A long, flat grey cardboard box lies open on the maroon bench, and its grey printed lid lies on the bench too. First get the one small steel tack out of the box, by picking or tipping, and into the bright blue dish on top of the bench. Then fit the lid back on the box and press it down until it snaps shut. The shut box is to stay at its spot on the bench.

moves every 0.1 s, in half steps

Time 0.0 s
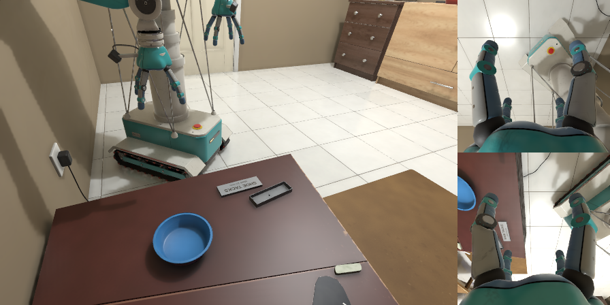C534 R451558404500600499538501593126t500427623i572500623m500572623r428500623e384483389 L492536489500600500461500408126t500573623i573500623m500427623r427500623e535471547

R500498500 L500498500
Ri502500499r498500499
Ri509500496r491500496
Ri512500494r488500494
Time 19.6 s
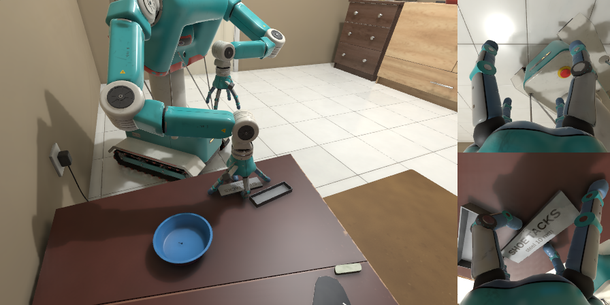C534 R508622383500600500469500595050t500469612i592500612m500532611r405500610e437558382 L492600489500600500461500408126t500573623i573500623m500427623r427500623e546547539

Rt500504500i504500496m500495500
Rt500505500m500494500
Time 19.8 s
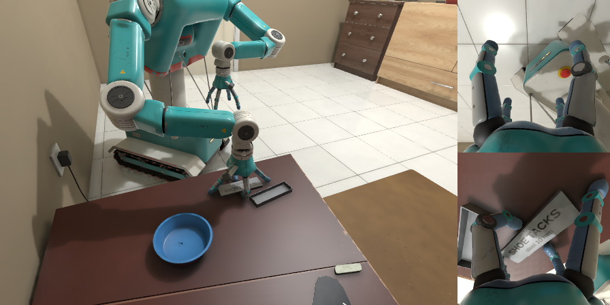C534 R508622383500600500469500595049t500469612i592500612m500531611r405500610e437558382 L492600489500600500461500408126t500573623i573500623m500427623r427500623e546547539

hold
Rm500495500
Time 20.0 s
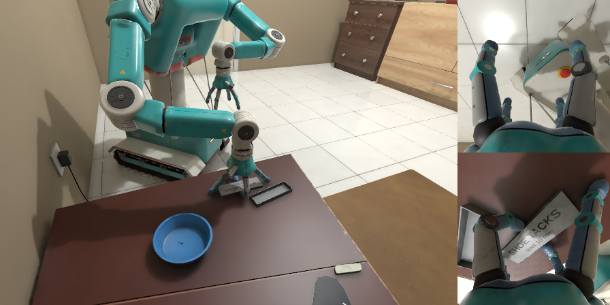C534 R508623383500600499469501595041t500473611i592500612m500527611r405500610e437558382 L492600489500600500461500408126t500573623i573500623m500427623r427500623e546547539

Rt500506500m500495500
Rt500504499m500498499r499500499
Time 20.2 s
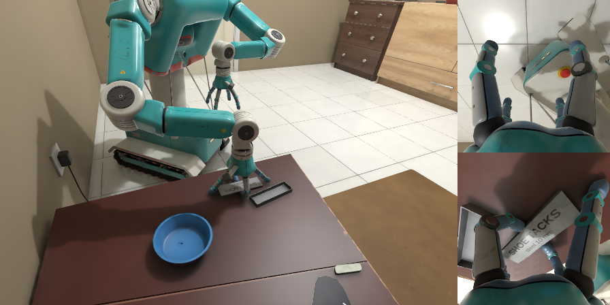C534 R508623383500600499469501595039t500473612i592500612m500526611r405500610e437558382 L492600489500600500461500408126t500573623i573500623m500427623r427500623e546547539

Rt500505498i501500499m500496498r501500501
Ri499500501r503500502
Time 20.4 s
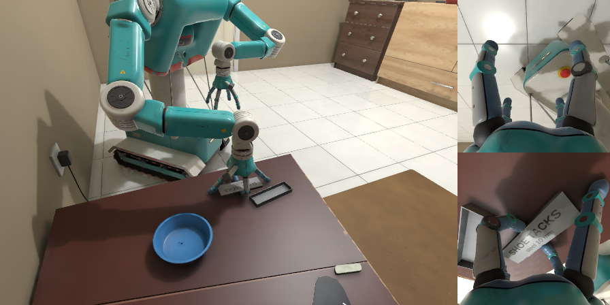C534 R508623383500600499469501595038t500475612i592500612m500526611r406500611e437558382 L492600489500600500461500408126t500573623i573500623m500427623r427500623e546547539

Ri498500501r504500503
Ri498500502
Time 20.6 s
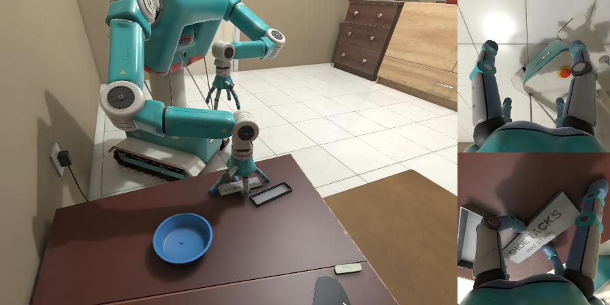C534 R508623383500600499469501595038t500475611i592500612m500526611r408500612e437558382 L492600489500600500461500408126t500573623i573500623m500427623r427500623e546547539

Ri497500502r505500504
Ri495500504r505500504
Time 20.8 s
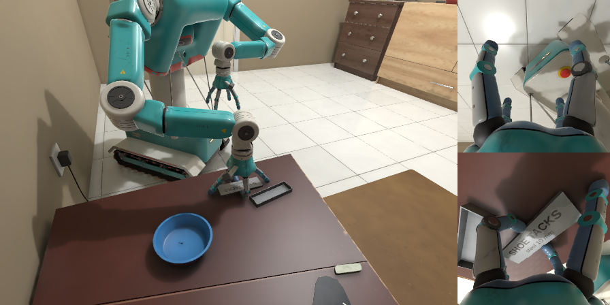C534 R508623383500600499469500595038t500475611i592500612m500526611r408500612e437558382 L492600489500600500461500408126t500573623i573500623m500427623r427500623e546547539

R499488502
R499472502
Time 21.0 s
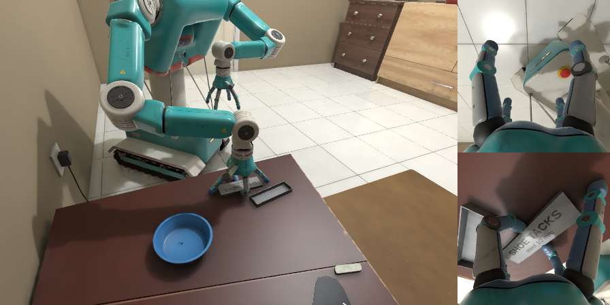C534 R508622384500600500469500595038t500475611i590500614m500527611r410500614e437558382 L492600489500600500461500408126t500573623i573500623m500427623r427500623e546547539

R502452499500498500500i499500501
R510438495500496500500
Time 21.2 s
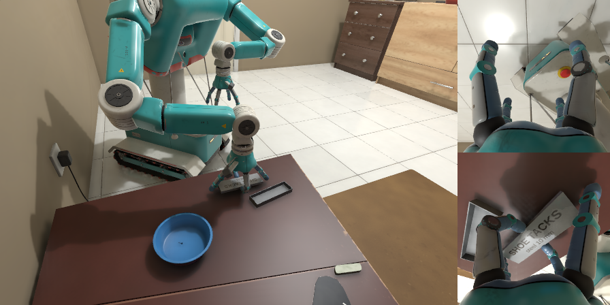C534 R509617384500600500469500595038t500475611i588500616m500527611r412500616e437556381 L492600489500600500461500408126t500573623i573500623m500427623r427500623e546547539

R537440486500492500500
R567452478500486500500
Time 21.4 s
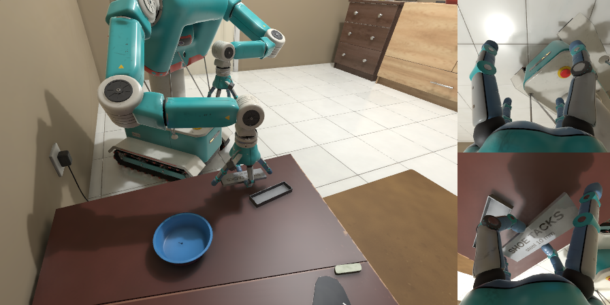C534 R512611382500600499466501594038t500475611i588500615m500527611r413500616e440553379 L492600489500600500461500408126t500573623i573500623m500427623r427500623e546547539

R578472475500484500500
R576490476500484500500
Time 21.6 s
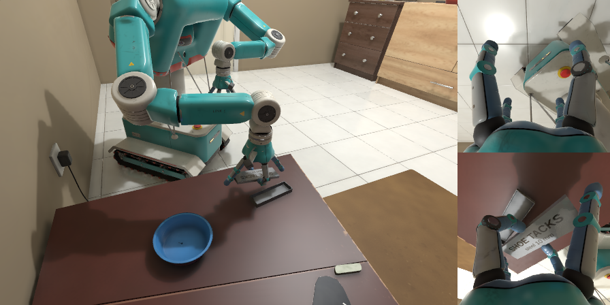C534 R521608379500600500460500592038t500475611i589500615m500527611r413500616e449552380 L492600489500600500461500408126t500573623i573500623m500427623r427500623e546547539

R562500481500488500500
R544500486500492500500
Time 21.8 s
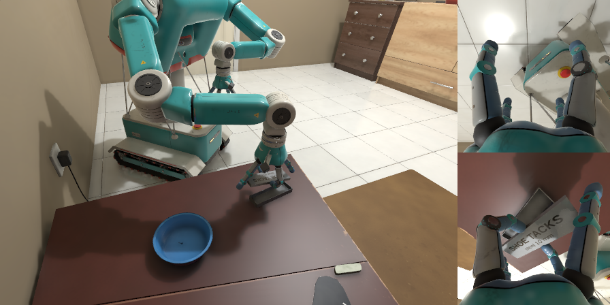C534 R528608377499600500456500590038t500475611i589500615m500527611r413500616e456551382 L492600489500600500461500408126t500573623i573500623m500427623r427500623e546547539

R521498492
R505496497498498499500
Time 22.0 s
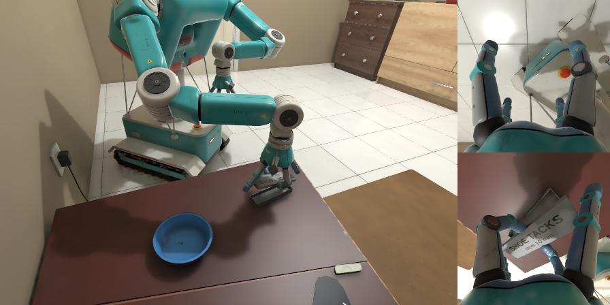C534 R531608376499600500454499589038t500475611i589500615m500527611r413500616e459550383 L492600489500600500461500408126t500573623i573500623m500427623r427500623e546547539

hold
hold
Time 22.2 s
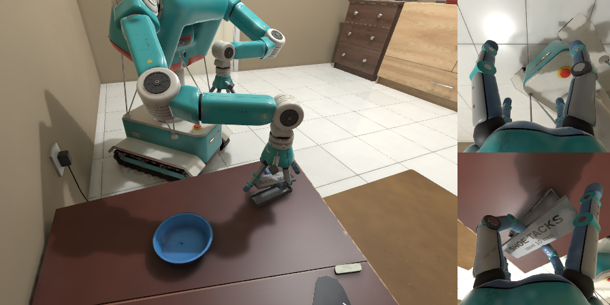C534 R531608376499600500454500589038t500475611i589500615m500527611r413500616e459550383 L492600489500600500461500408126t500573623i573500623m500427623r427500623e546547539

R500510500501496496500
R501524498502490494500
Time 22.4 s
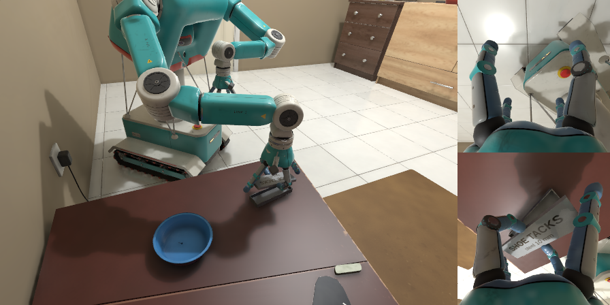C534 R531609376501600500453500588038t500475611i589500615m500527611r413500616e459550383 L492600489500600500461500408126t500573623i573500623m500427623r427500623e546547539

R500532500504492495500
R500530500501496496500
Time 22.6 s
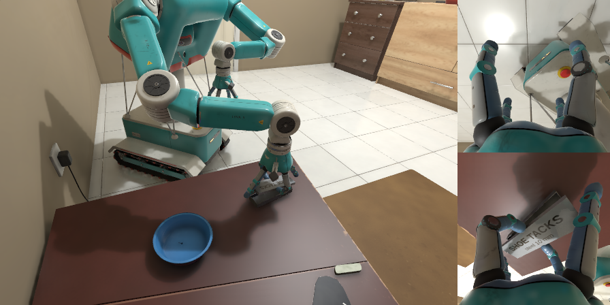C534 R531613376502600501450500586038t500475611i589500615m500527611r413500616e458552384 L492600489500600500461500408126t500573623i573500623m500427623r427500623e546547539

R500518500
hold
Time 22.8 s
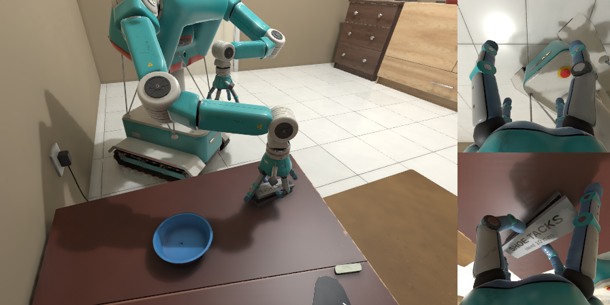C534 R531616376503600501449501586038t500475611i589500615m500527611r413500616e458553384 L492600489500600500461500408126t500573623i573500623m500427623r427500623e546547539

R500498500500500500500
hold
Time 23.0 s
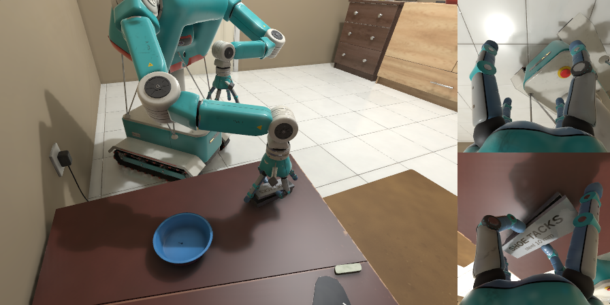C534 R531616375503600501449501586038t500475611i589500615m500527611r413500616e459553384 L492600489500600500461500408126t500573623i573500623m500427623r427500623e546547539

hold
hold
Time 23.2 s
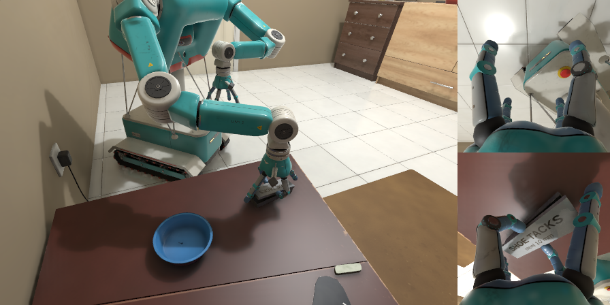C534 R531616376503600501449500586038t500475611i589500615m500527611r413500616e459553384 L492600489500600500461500408126t500573623i573500623m500427623r427500623e546547539

R499498502
R499500502
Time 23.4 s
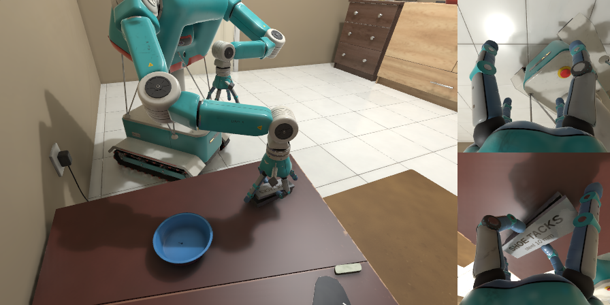C534 R531616376503600501449500586038t500475611i589500615m500527611r413500616e459553384 L492600489500600500461500408126t500573623i573500623m500427623r427500623e546547539

R498502501
R498504499
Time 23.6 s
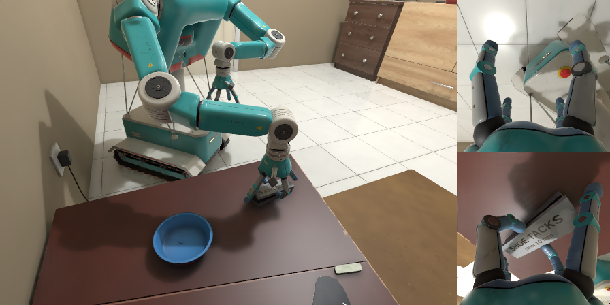C534 R531616376503600501449500586038t500475611i589500615m500527611r413500616e459553385 L492600489500600500461500408126t500573623i573500623m500427623r427500623e546547539

R500504500
R500504500
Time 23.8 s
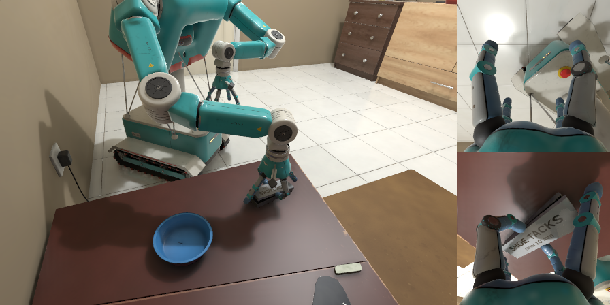C534 R531617376503600501449500586038t500475611i589500615m500527611r413500616e459553385 L492600489500600500461500408126t500573623i573500623m500427623r427500623e546547539

R498506499
R498506499
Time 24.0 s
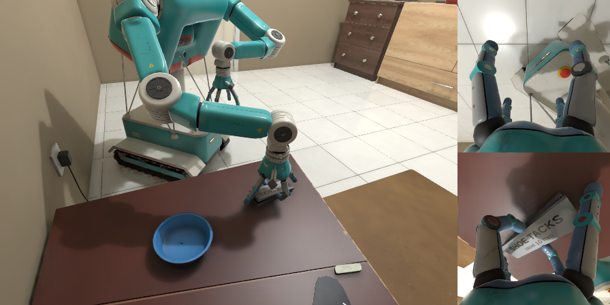C534 R531618375503600501449500586038t500475611i589500615m500527611r413500616e459554385 L492600489500600500461500408126t500573623i573500623m500427623r427500623e546547539

R498504501
R498504501
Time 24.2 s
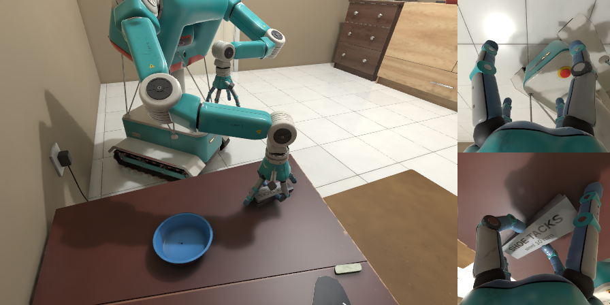C534 R531619376503600501449500586038t500475611i589500615m500527611r413500616e459554385 L492600489500600500461500408126t500573623i573500623m500427623r427500623e546547539

R498506499
R498504499
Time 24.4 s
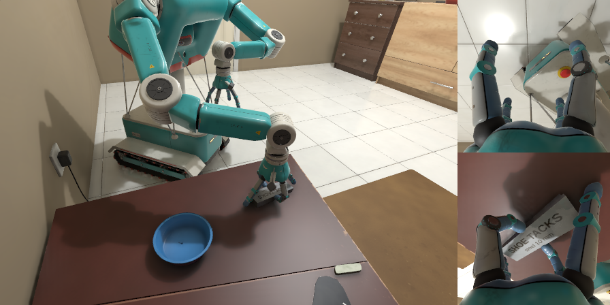C534 R531620376503600501449500586038t500475611i589500615m500527611r413500616e459554386 L492600489500600500461500408126t500573623i573500623m500427623r427500623e546547539

R500500500
hold
